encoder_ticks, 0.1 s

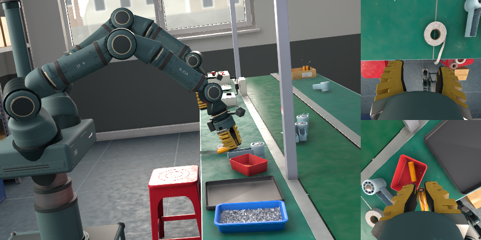R joints -18 68 -20 70 -16 30 51, 726 -90 113, 32 -7 -95, -47 -88 -10, 12. L joints 12 44 4 86 -29 43 1, 640 269 186, 13 -4 -99, -16 -99 2, 61. Torso joints 121. Camera 652 -1549 562, -7 97 -23, 99 4 -12
1843,2817,1818,2847,1869,2389,2626,12,2179,2554,2095,3024,1720,2539,2055,61,121

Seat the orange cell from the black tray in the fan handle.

1826,2834,1833,2826,1837,2377,2572,6,2179,2554,2095,3023,1720,2541,2054,60,121
